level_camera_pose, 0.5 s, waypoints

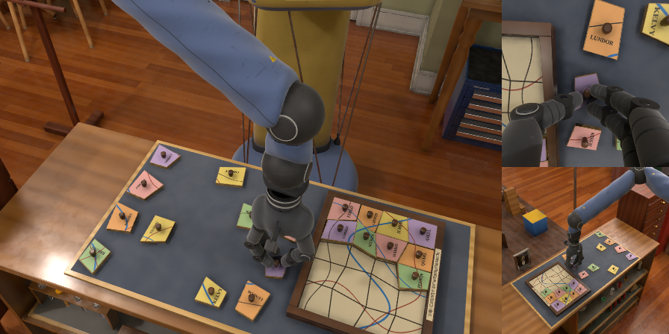R 56 808 503, 0 100 0, -93 0 37, 8, tips 0 -15 176, 15 16 178, -15 13 177. Base. Camera 1646, 0 74 68, 100 0 0
R514702376500600500407500537008t500500500i500500500m500500500 B500500500

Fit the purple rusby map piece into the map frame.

R516694375500600500412500547002t500504499i500496499
